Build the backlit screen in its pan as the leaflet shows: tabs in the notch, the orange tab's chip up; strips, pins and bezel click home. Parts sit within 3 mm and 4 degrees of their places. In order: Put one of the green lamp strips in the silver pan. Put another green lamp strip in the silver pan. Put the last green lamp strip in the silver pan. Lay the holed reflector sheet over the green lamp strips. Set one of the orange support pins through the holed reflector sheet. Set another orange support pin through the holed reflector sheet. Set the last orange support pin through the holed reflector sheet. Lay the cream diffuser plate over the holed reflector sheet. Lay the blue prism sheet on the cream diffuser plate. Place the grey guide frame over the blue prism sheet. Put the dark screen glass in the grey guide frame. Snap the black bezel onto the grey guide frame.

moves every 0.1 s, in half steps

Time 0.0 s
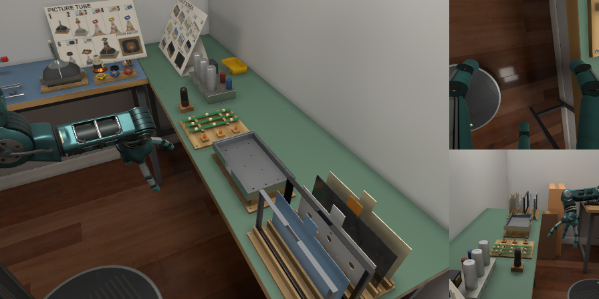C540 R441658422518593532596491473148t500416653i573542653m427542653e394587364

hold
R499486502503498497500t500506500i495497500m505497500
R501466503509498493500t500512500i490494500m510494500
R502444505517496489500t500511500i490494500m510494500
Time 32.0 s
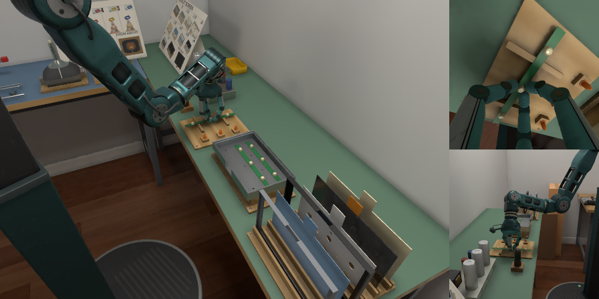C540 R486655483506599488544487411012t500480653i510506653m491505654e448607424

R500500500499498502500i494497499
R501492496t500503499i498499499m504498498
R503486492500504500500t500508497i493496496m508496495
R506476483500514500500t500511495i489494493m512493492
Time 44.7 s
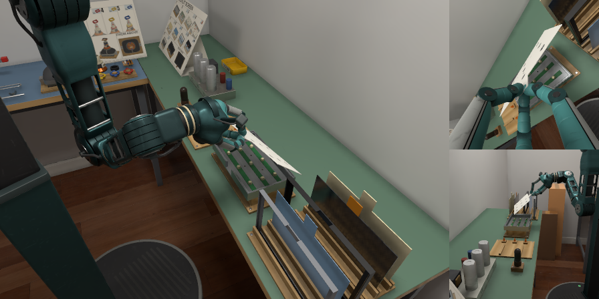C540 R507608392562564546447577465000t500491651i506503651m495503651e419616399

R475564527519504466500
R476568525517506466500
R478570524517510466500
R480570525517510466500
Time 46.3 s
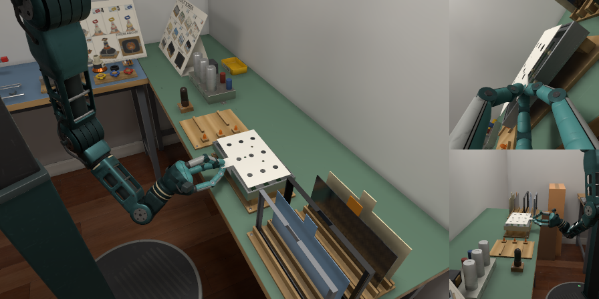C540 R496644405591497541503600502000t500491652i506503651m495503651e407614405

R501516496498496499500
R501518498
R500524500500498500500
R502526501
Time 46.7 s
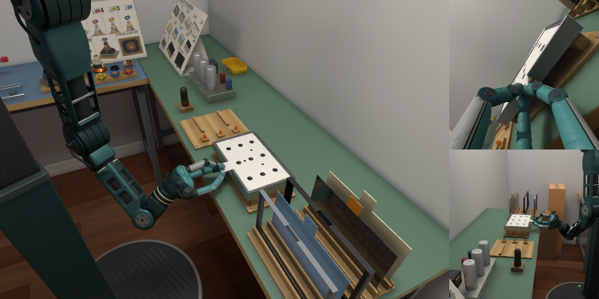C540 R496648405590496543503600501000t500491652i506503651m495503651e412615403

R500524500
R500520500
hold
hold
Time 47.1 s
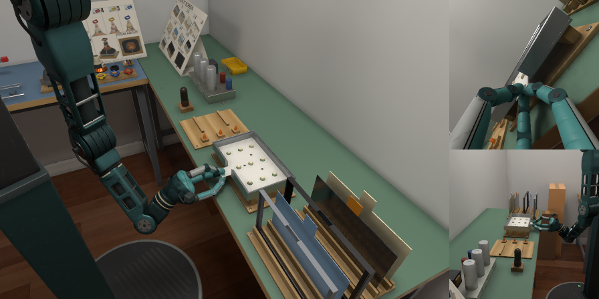C540 R496652405590496543504600501000t500491652i506503651m495503651e416616400

hold
Rt500510495i487493492m513492492
R500502500t500499500i499500500m501500500
Ri501500500m499500500
Rt500499499i501501499m499501499
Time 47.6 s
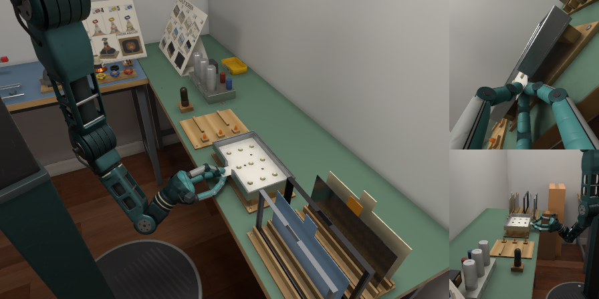C540 R496652405590496543503600501002t500488652i508504652m493504652e416616400

Rt500499499i501501499m499501499
Rt500498499i502501499m498501499
Rt500497500i502501500m497501500
Ri502501500
Rt500500501
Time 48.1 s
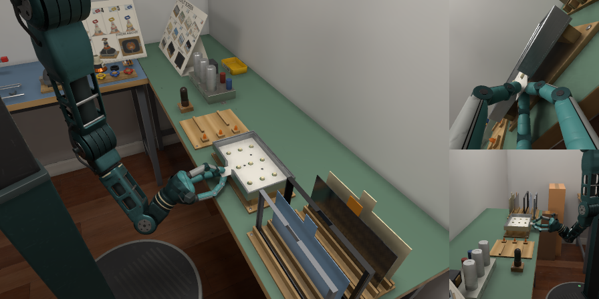C540 R496652405590496543503600501008t500485652i510506651m490506651e416616400

Ri503502501m497502501
R492498497497500503500t500500501
R481496495495498509500t500499500
R470494495490496515500t500496500i504502501m496502501
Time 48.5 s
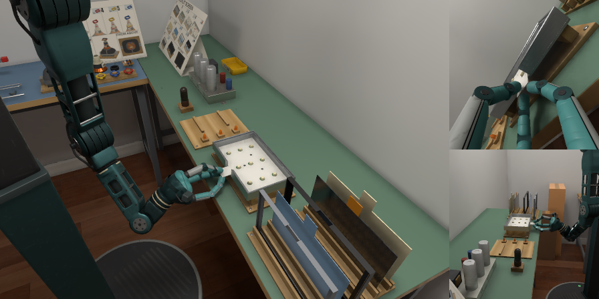C540 R493652404590502544499600498012t500485653i512507652m488507652e414615403

R464490499486492520500t500496500
R467486509483486523500i503502500m497502500
R473484520478480524500i502501500
R479480527477476521500
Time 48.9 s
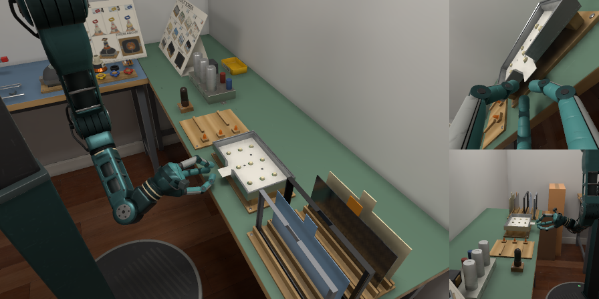C540 R487649407582523552483597483019t500482653i515509652m485509652e410612417

R483478528478476520500
R489478530478476520500
R493478531478474520500
R494478532478474520500
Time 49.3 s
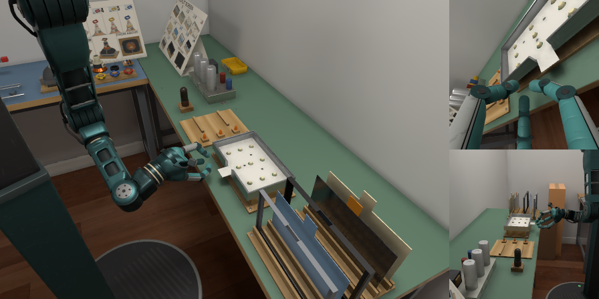C540 R484645414566544560474589463020t500482653i516509652m484509652e405610421

R495478530478476520500
R497478531478478520500
R501478532477478521500
R500478534475478521500
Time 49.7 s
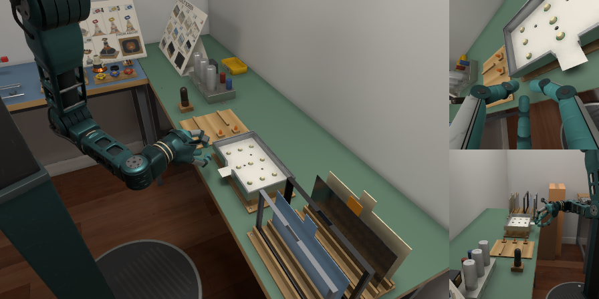C540 R483642421548564560469576444020t500482653i516509652m484509652e397609415

R500480534476476519500
R501482537476478519500
R502484541473480520500
R499486544472480519500
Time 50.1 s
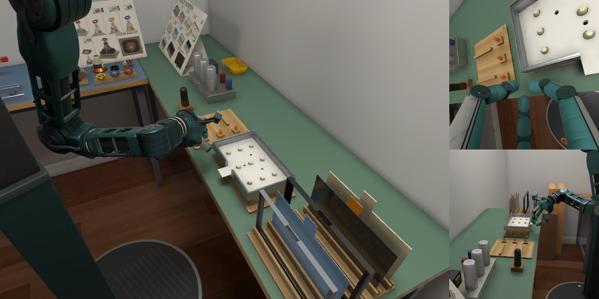C540 R482638429528581552469559425020t500482653i516509652m484509652e397611403

R495490547472482517500
R496496552470484517500
R494502555468484516500
R496510558467486513500
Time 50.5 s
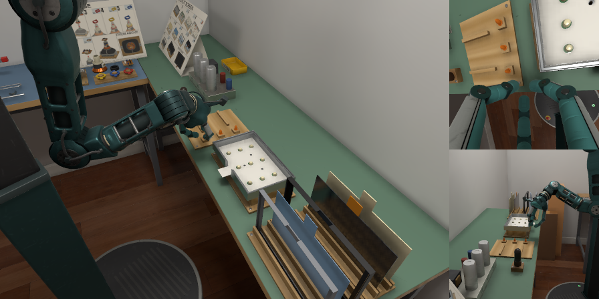C540 R481638439512593534474536411020t500482653i516509652m484509652e407614392

R499520561465488513500
R502528565465490513500
R504534563466490511500
R505534555471492509500
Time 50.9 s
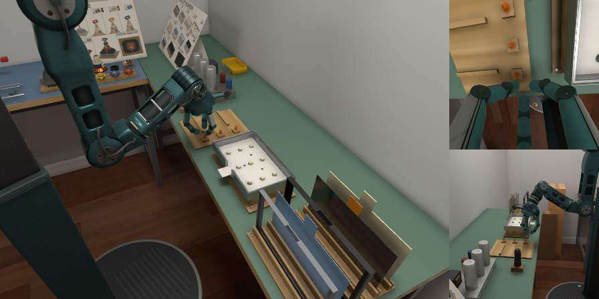C540 R481645452502600510479510403020t500482653i516509652m484509652e424616395

R505528544476494506500
R502520529483496505500
R501508513
hold
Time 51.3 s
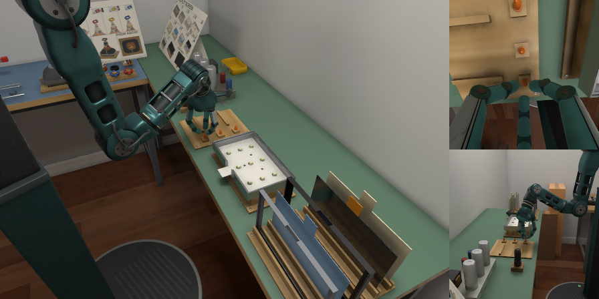C540 R481648457500600499481499402020t500482653i516509652m484509652e431616401

hold
hold
hold
R500510500
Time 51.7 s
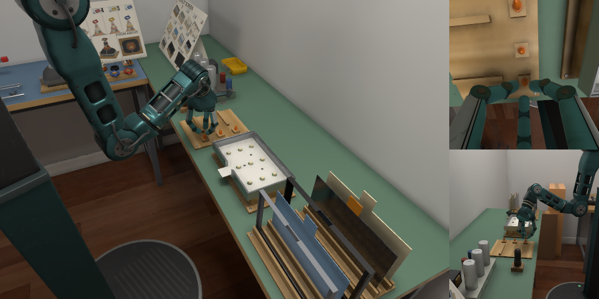C540 R481648457500600500481500402020t500482653i516509652m484509652e431616401

R501520498
R499524497
R499522497t500503500i498499500m502499500
R500516500t500505500i496498500m504498500
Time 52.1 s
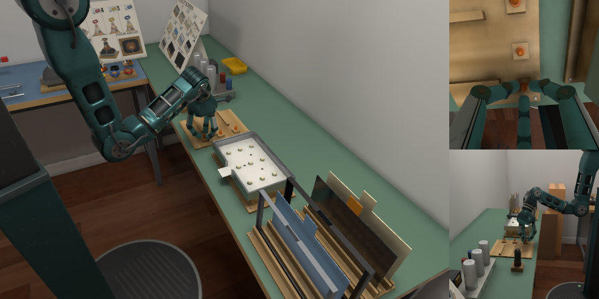C540 R481653456500600500481500402018t500483653i515509652m485509652e429616399

R502510501t500505500
R500504500501502498500t500505500i496497500m504498500
R500500500501504498500t500505500i496497500m504498500
R500496500t500505500i496497500m504498500
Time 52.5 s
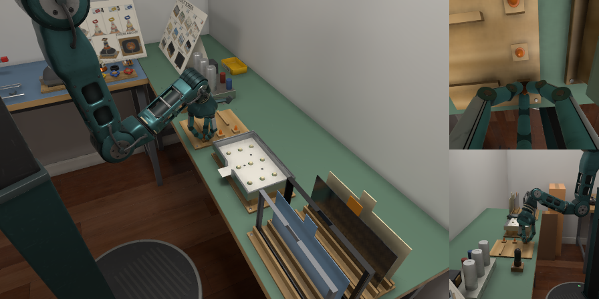C540 R482654456501600500479500402008t500489653i511506653m489506653e429616399

R501494498500502500500t500501500i499500500m502499500
R505484493499504502500t500508496i490494494m510494494
R512470485499506502500t500516490i480489486m520489486
R528454472502512501500t500521486i473485479m526485479
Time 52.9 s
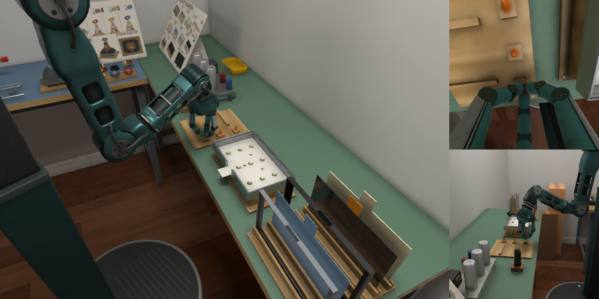C540 R483649454500600500476500403004t500491652i510506652m490506652e430616399

R540444455502516501500m525486481
R551442438500520500500t500519488i475486481
R559450428500522500500
R564466419500522500500
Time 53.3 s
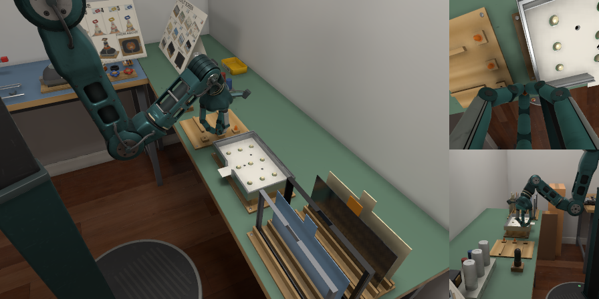C540 R495638441500600502461502408003t500491652i509505652m491505652e435615400

R564482413498522499500
R564500408497522501500
R563512410498522499500
R555520420498520499500
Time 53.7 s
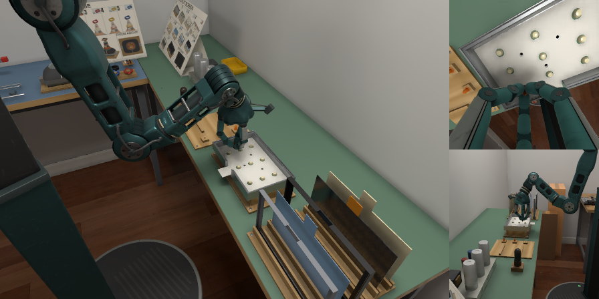C540 R508638422500600501447501415003t500491652i509505652m491505652e442614398

R544526433498516499500
R529526455498510499500
R515524476
R507514492498502499500
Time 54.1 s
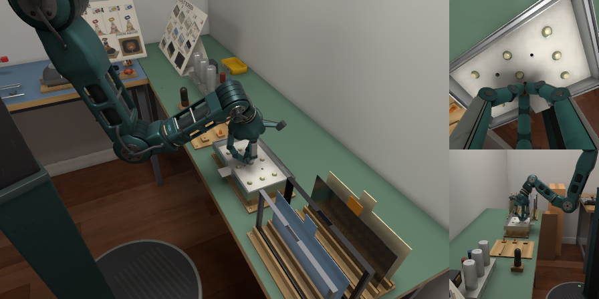C540 R514644413500600501442501419003t500491652i509505652m491505652e444614396

hold
R500500500
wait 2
R500502500
R500504500
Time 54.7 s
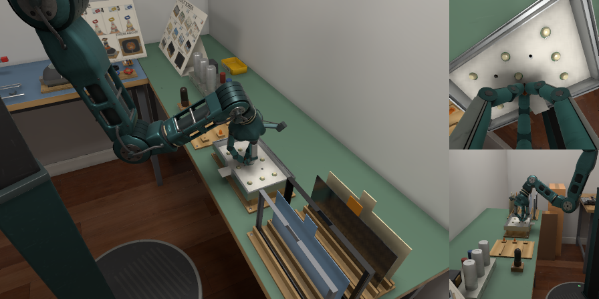C540 R514644413500600500442500419003t500491652i509505652m491505652e444614396

R500506500
R500508500
R500512500
R498514499
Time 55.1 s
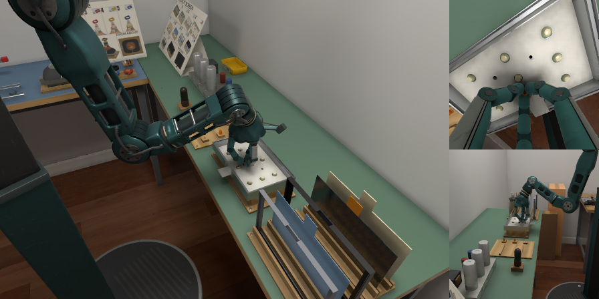C540 R514646413500600500441500419003t500491652i509505652m491505652e443614396

R498516499
R500520500
R500520500
R498520499
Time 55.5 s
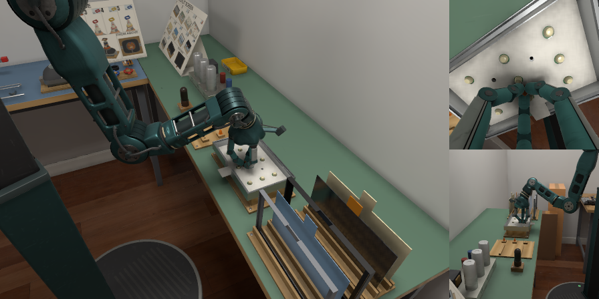C540 R514647413501600501441501419003t500492651i509505651m491505651e442614396

hold
hold
R500516500
R498512499t500515491i481489487m519489487
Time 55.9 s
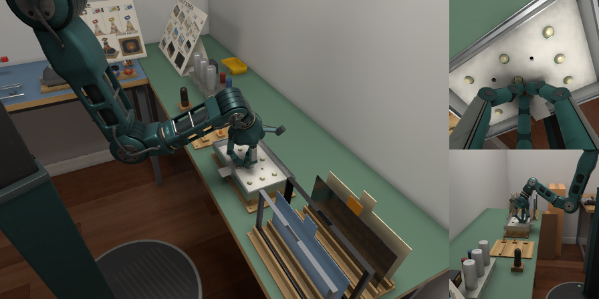C540 R514647413501600501441501419003t500491651i509505651m491505651e442614396

R498506499t500505497i493496496m507496496
R498504499t500499500i501500500m499500500
R500502500t500499500
R500500500t500498500i501501500m499501500
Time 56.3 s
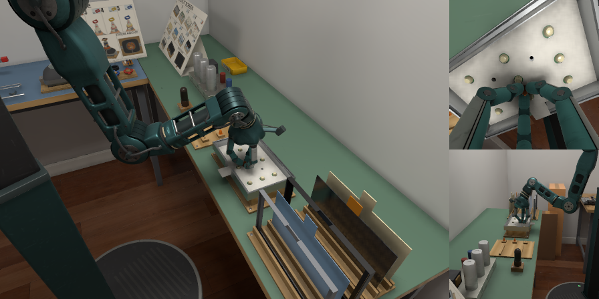C540 R514647413500600501441500419007t500490651i511506652m489506652e442614396

R501496498t500497500i501501500m498501500
R501488498t500494500i504502500m496502500
R499474502t500493500i505503500m494503500
R497464508500498500500t500494501i504502501m496502501
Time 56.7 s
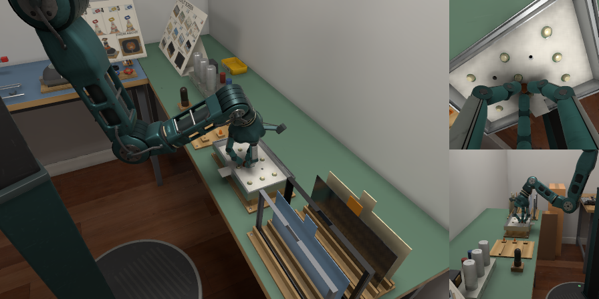C540 R514644413500600500441500419015t500484652i514508652m486508652e443614396

R491460524502494501500t500497501
R484464543504492501500
R475476568505488504500
R469488584505482504500
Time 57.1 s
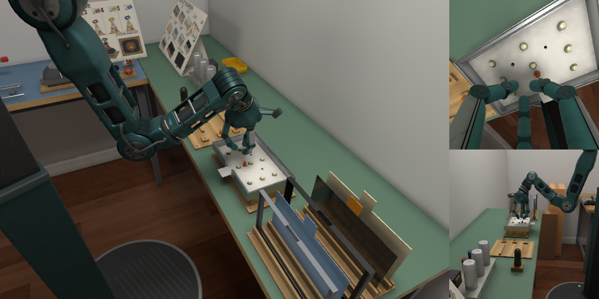C540 R511637422499600502446501416021t500481652i516509653m484509653e445613398

R465496596506480502500
R463500599506478502500
R461510599504476501500
R464522598502476501500
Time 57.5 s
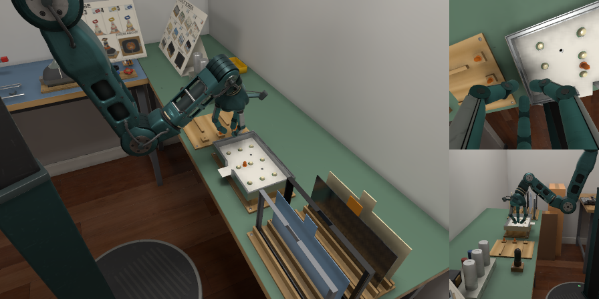C540 R503637443497600505461503408021t500481652i516509653m484509653e444613403

R467536590499476497500
R471544579496476494500
R475544561496478494500
R481536544496484494500
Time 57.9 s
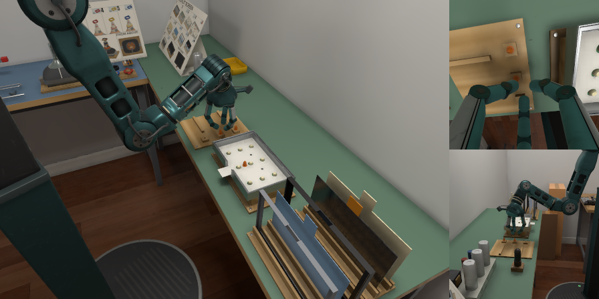C540 R496646459499600501477501403021t500481652i516509653m484509653e442613407

R491520524497490497500
hold
R502500501502500501500
hold
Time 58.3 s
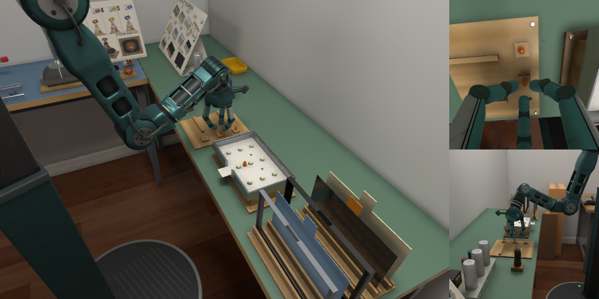C540 R495649463500600500482500402021t500481652i516509653m484509653e442613408

R501502498
R501508498
R500516500
R500520500
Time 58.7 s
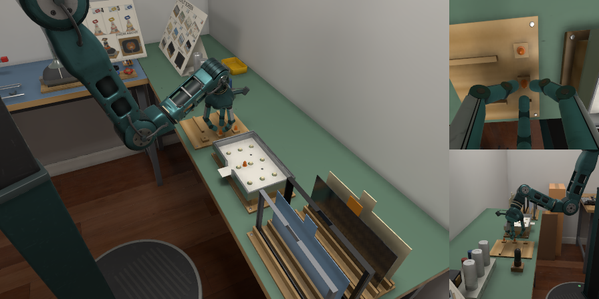C540 R495650462500600500481500402021t500481652i516509653m484509653e441613408

R500522500500502500500t500503500i497498500m503498500
R501516498t500505500i495497500m505497500
R500510500502502501500t500505500
R500504500502502501500t500505500i495497500m505497500
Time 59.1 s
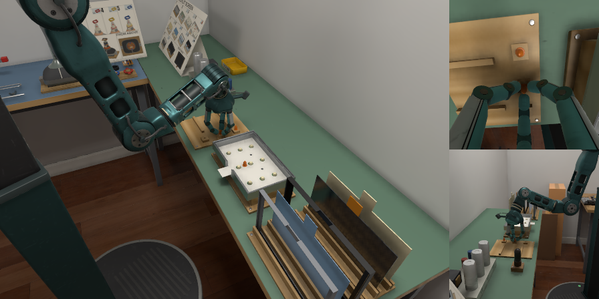C540 R495654462500600501480500402012t500485653i512507653m487507653e440613407

R500500500500502500500t500505500i495497500m505497500
Rt500505500i495497500m505497500
R502496501500504500500t500504498i494497497m505497497
R503490499t500511493i484491489m515491489
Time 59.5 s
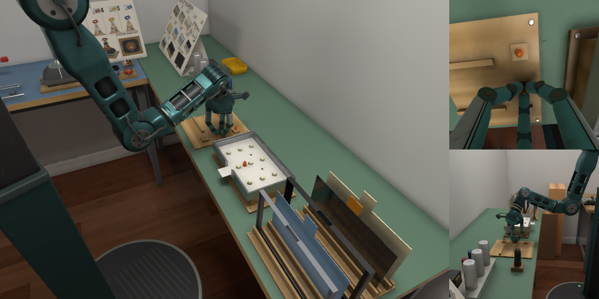C540 R495654462500600501478500402007t500488653i510506654m490506654e440613407

R505480493t500518488i476486481m524486481
R511466483500502500500t500520487i474485479m526485480
R520452469
R533444450500504500500
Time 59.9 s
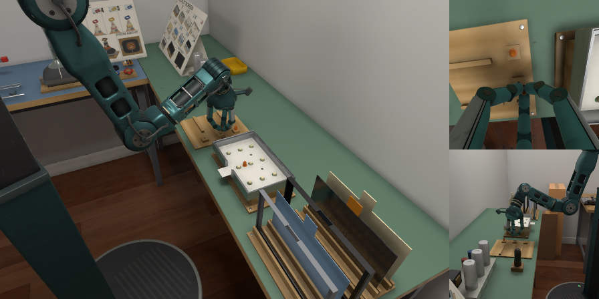C540 R498647459500600501477501403004t500490651i508505652m491505652e442613407

R544446438t500519489
R551458427500504500500
R553472420
R555490416498504499500
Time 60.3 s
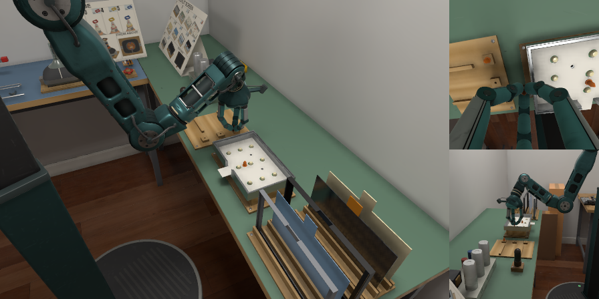C540 R508637444500600501474501403004t500490651i508505652m491505652e449611405

R553506415
R545518425
R535526440
R521528461
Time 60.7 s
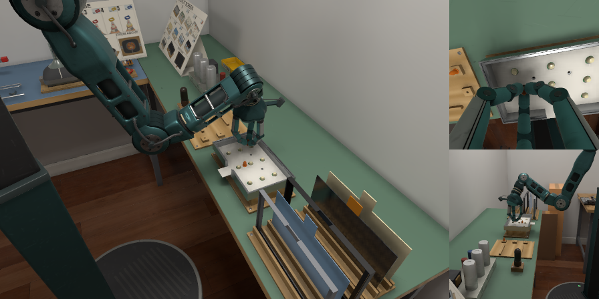C540 R518641428500600501473501404004t500490651i508505652m491505652e454610400

R512522479500502500500
R505514491
hold
hold
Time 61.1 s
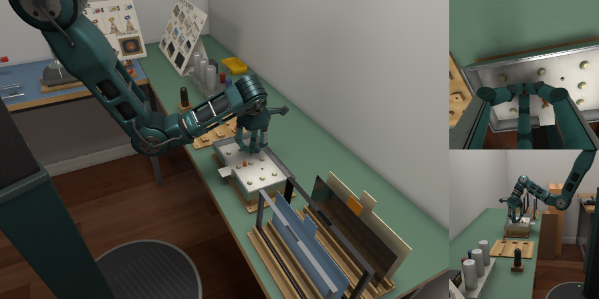C540 R519644425500600501472501404004t500490651i508505652m491505652e454610399

hold
hold
R500504500
R500506500
R500508500
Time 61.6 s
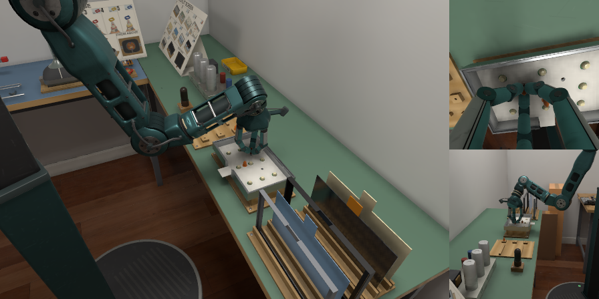C540 R519645425500600501472501404004t500490651i508505652m491505652e453611399

R500510500
R500514500
R500516500
R498520499
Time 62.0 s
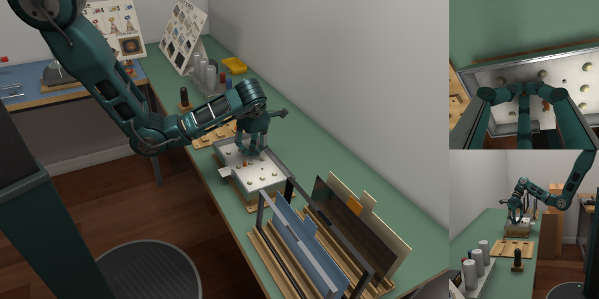C540 R519646425501600501472501404003t500490651i508505652m491505652e453611399

R500522500
R500522500
hold
hold
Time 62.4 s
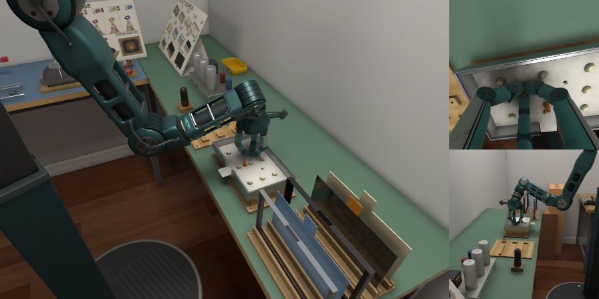C540 R519647425501600501472501404003t500490651i508505652m491505652e452611399

R500514500
R500510500t500515492i481489487m519489487
R500506500t500505497i493496496m507496496
R500502500t500499500i501500500m499500500
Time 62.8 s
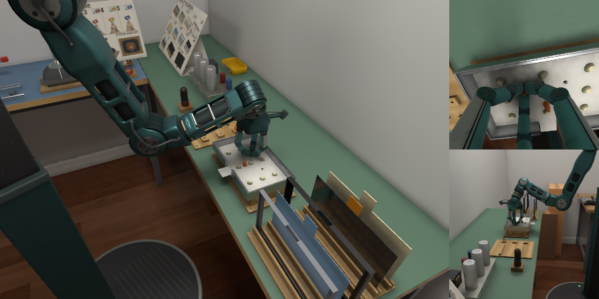C540 R519647425500600501472501404005t500489652i509505652m490506652e453611399

Rt500499500
R500500500t500498500i501501500m499501500
R498492499t500498500i502501500m499501500
R500484500t500495500i505503500m496502500
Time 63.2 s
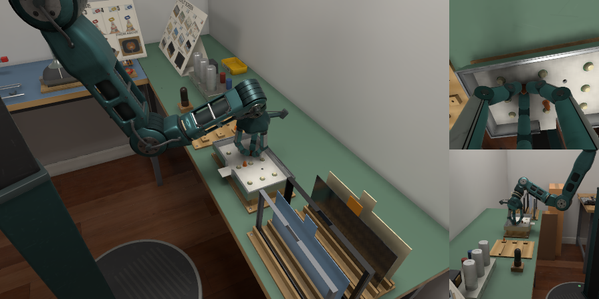C540 R519646425500600501472501404010t500486652i511506652m489507652e453611399

R499470504t500495500i506503500m496503500
R495460513i504502500
R492460533502498501500
R488468555503498503500
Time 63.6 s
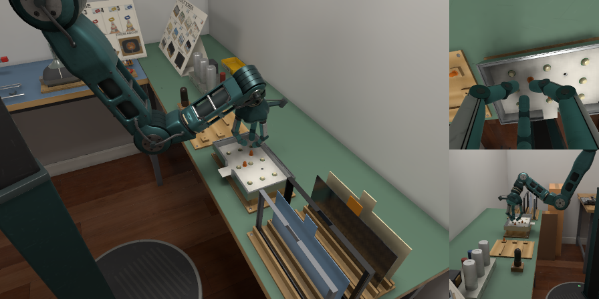C540 R518638430500600502473502404019t500482652i515509652m485509652e455610400

R482480578503496503500
R477494596503496503500
R474508604502494501500
R476520604500494500500
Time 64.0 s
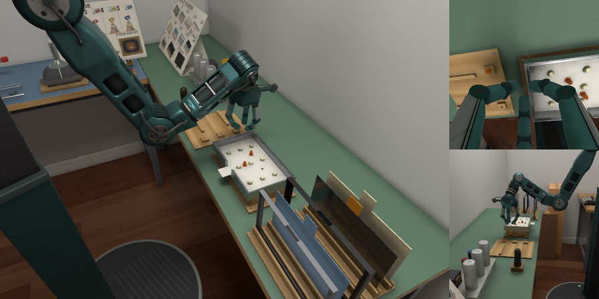C540 R513638450498600503476502403019t500482652i515509652m485509652e455609407

R479534597501494498500
R481544587499494497500
R483544568497494497500
R490536550497496497500
